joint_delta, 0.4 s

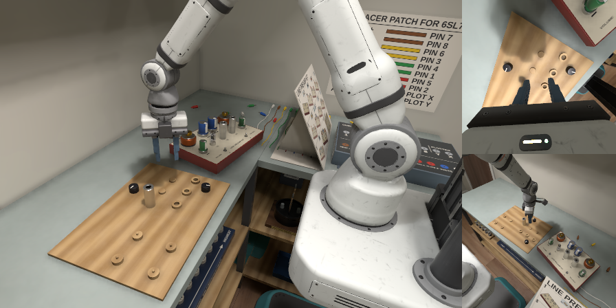R joints -2 30 112 0 39 57, 551 18 129, -1 0 -100, -81 -58 1, 37. Torso joints 521. Base. Camera 174 556 537, 29 -80 -52, -93 -37 6

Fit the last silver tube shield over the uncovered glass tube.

R418535472507491581500 B500500500
